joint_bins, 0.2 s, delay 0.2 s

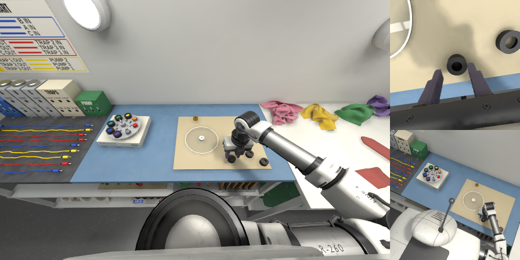R joints 97 92 -94 131 -91 86 -147, 547 -189 53, 0 0 -100, 2 -100 0, 43. Torso joints 634. Base. Head -2 50. Camera 247 -3 601, 64 -2 -76, -3 -100 0

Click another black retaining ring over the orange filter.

128 128 127 128 127 128 128 100 128 128 128 128 128 128
